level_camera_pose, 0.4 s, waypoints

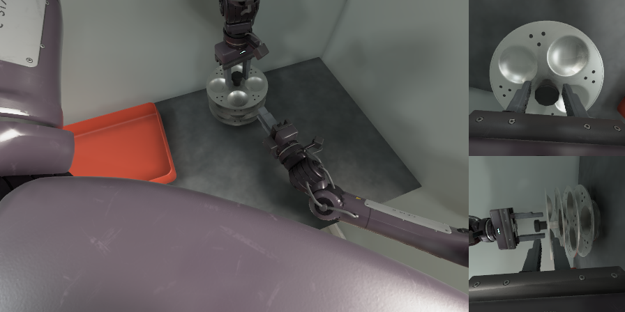R 79 484 365, -46 2 89, 1 100 -2, 17. L 7 467 485, 0 100 0, -84 0 -54, 49. Base. Camera 1367, 0 90 44, 100 0 0
R520621341454502589501600498017 L502617371500600500416500446049 B500500500

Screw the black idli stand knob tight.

L502616371500600500439500421049
